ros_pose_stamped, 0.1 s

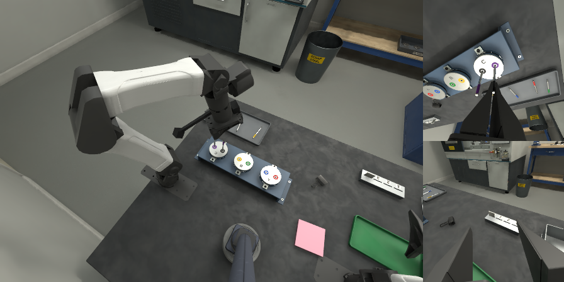R 283 -368 128, 80 53 -27, 58 -81 14, 75. L 221 210 117, 18 -17 -97, 67 74 0, 4. Camera -99 36 633, 48 28 -83, 51 -86 0
right_pose: {position: {x: 0.2834, y: -0.3685, z: 0.1277}, orientation: {x: -0.745, y: -0.283, z: -0.589, w: 0.131}}
right_gripper: {position: 0.0750}
left_pose: {position: {x: 0.2207, y: 0.2103, z: 0.1166}, orientation: {x: 0.355, y: 0.927, z: -0.045, w: 0.116}}
left_gripper: {position: 0.0038}

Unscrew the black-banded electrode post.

right_pose: {position: {x: 0.2833, y: -0.3687, z: 0.1277}, orientation: {x: -0.745, y: -0.283, z: -0.589, w: 0.131}}
left_pose: {position: {x: 0.2208, y: 0.2105, z: 0.1166}, orientation: {x: 0.152, y: 0.981, z: -0.017, w: 0.124}}
left_gripper: {position: 0.0000}
